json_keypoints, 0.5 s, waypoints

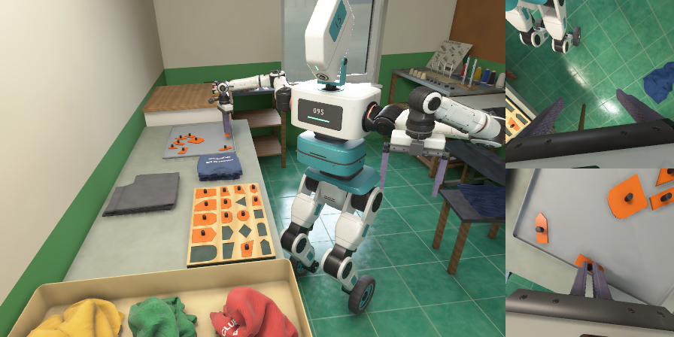R 23 -707 833, 0 0 -100, -33 -94 0, 13. L 320 429 1015, 0 0 -100, -35 94 0, 128. Base. Camera 1216 702 1529, -62 -63 -46, -70 72 -4
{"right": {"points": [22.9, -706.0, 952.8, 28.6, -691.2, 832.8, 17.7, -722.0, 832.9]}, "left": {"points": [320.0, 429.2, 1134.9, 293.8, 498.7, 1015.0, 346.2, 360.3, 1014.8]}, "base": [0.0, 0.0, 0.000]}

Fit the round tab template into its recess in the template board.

{"right": {"points": [98.2, -619.0, 1009.7, 102.9, -606.5, 889.7, 94.1, -631.6, 889.7]}, "left": {"points": [320.1, 429.5, 1134.8, 293.9, 498.9, 1014.9, 346.2, 360.5, 1014.7]}}
